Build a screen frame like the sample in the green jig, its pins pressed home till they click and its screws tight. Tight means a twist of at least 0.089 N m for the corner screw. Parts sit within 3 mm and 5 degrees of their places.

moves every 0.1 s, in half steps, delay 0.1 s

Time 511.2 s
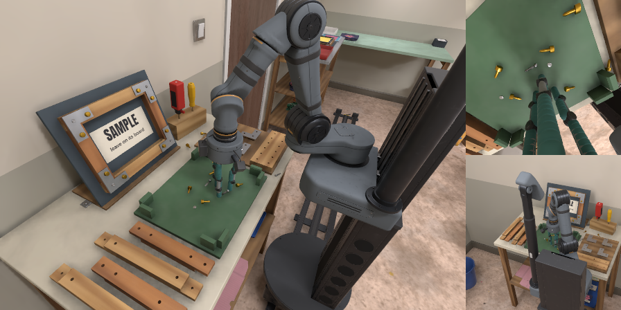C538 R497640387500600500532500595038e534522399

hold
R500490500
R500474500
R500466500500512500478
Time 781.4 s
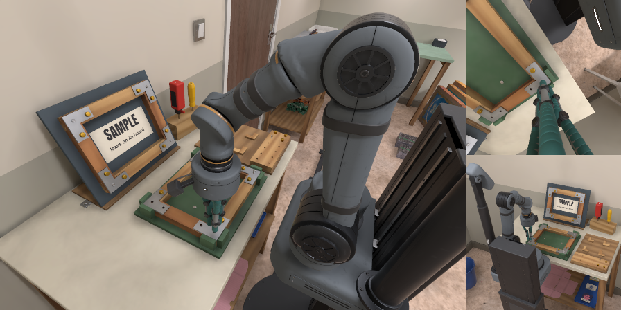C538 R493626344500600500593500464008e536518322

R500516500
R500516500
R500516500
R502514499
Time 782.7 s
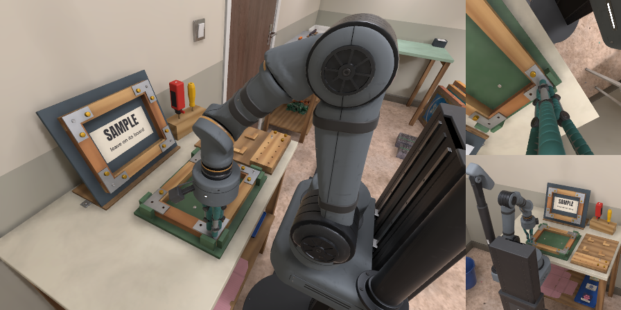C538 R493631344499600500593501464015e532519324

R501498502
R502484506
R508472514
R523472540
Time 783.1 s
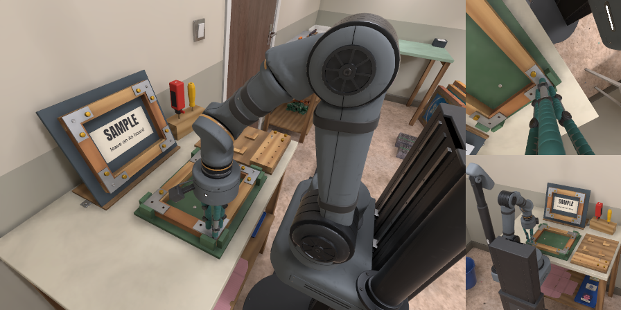C538 R493630345499600500593501464018e533519323

R539478566500500500503
R546488583499500498503
R550496588
R552500589
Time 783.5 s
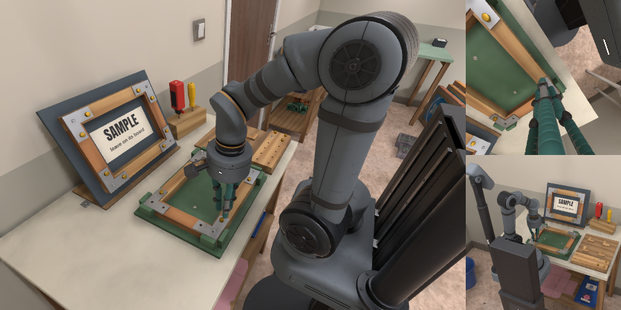C538 R500625358499600500593501464021e536518324

R552500589e488504540
R552500589
R555500590
R551500591
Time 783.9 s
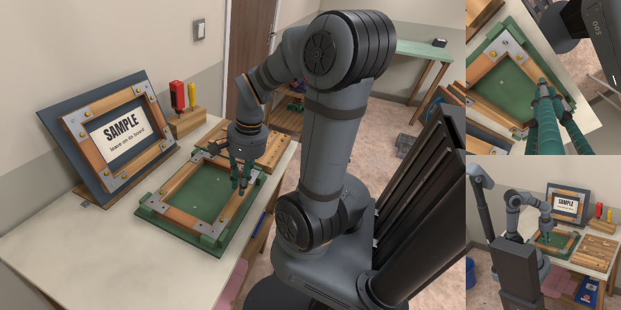C538 R512625377499600499593501464021e533518333

R549502592
R552500589
R552500587
R550500589
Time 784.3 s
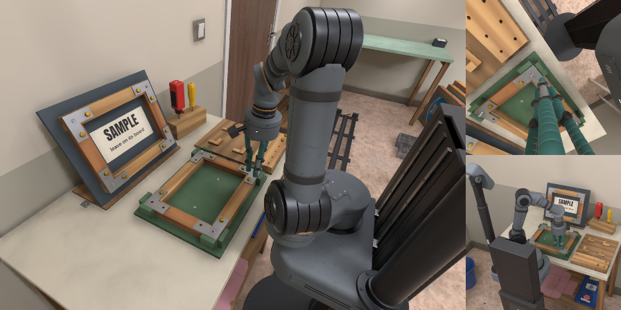C538 R523625397500600499593500464021e530520348

R551500591
R550500589
R552500587
R552500587
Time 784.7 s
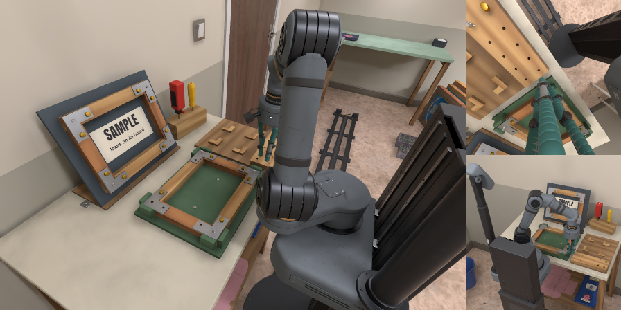C538 R534625417500600499593500464021e531523366

R550500589e520528574
R550500589
R552502587
R549506586
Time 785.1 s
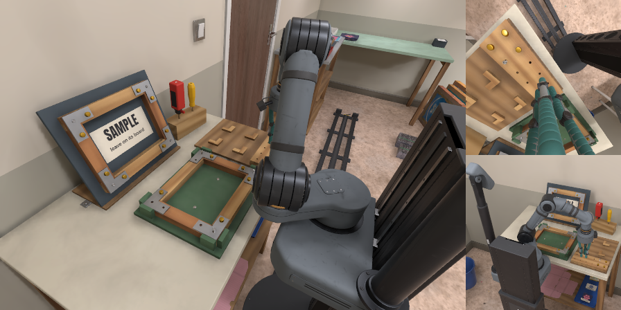C538 R546624436500600499593500464021e535529383

R543508577
R533514558
R519520535
R507518517
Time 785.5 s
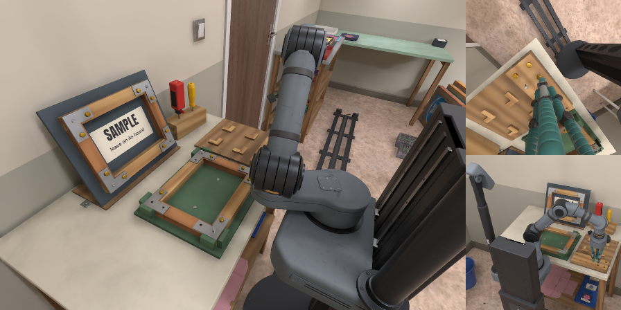C538 R555626453500600499593500463021e540535399

R502514506
R500508500
R499504498
hold
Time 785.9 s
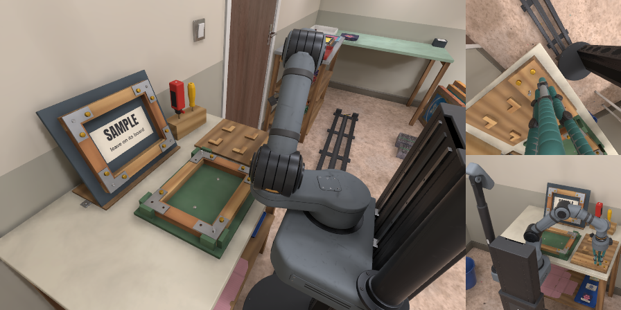C538 R557630455500600500593500464021e541537402

hold
R500500500
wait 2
R500510500
R499518503
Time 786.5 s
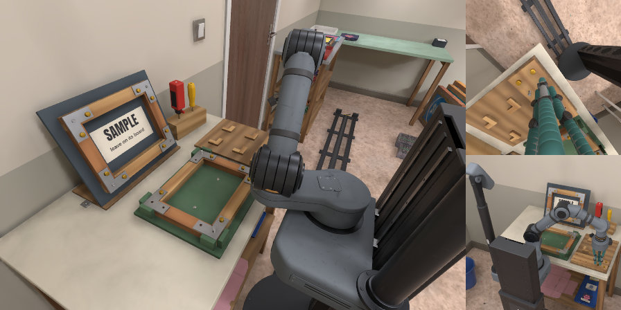C538 R556630455500600500593500464021e541537401

R499518503
R498514501502500499479
R499510498
hold
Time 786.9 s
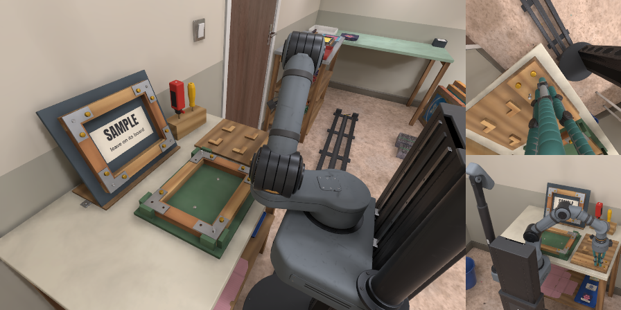C538 R556634455500600500593500463020e541539402

hold
hold
R501482502
R497462499
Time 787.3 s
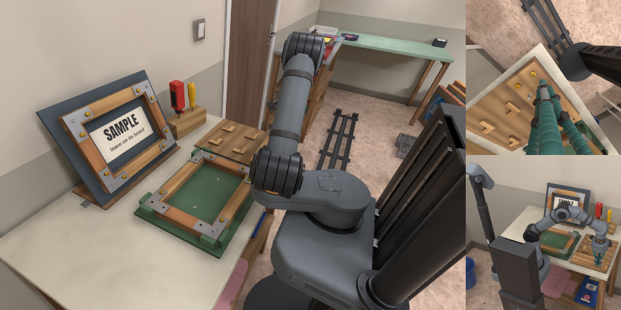C538 R556634455501600501593500463011e541539402

R481448491
R459444480
R430456468498498501500
R412478461
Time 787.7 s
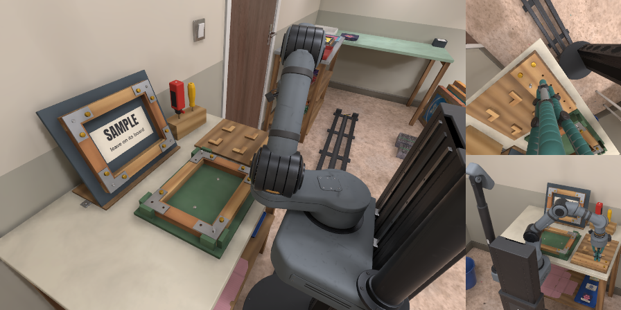C538 R552624453500600501593500463011e538534397

R403492456
R403498454
R403500454e463500453
R403500456e464500456
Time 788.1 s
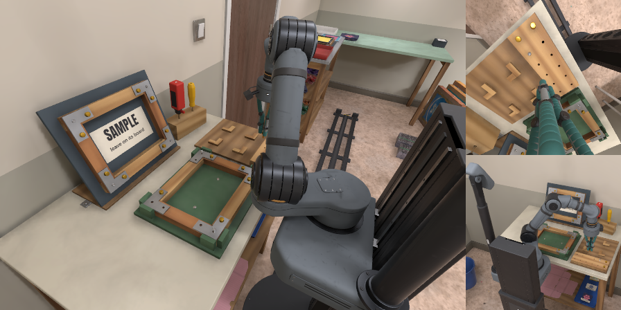C538 R531621444500600501593500464011e529530387

R403500456
R403500456
R403500456
R403498456
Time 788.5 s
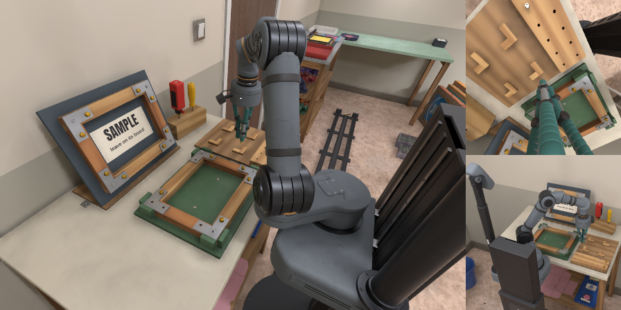C538 R510621434500600500593500464011e521530378

R403500456
R403502454
R406504457
R415508462
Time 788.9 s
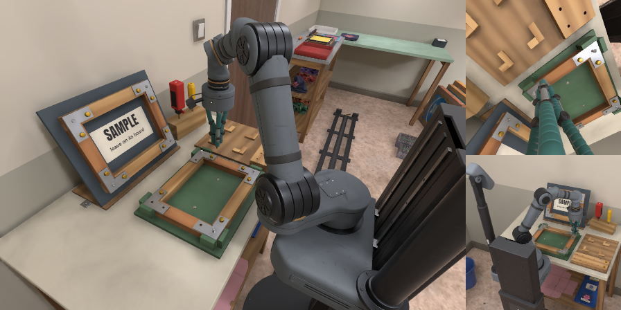C538 R488621423500600500593500464011e512530372

R436516471
R460520482
R482518492
R495514498
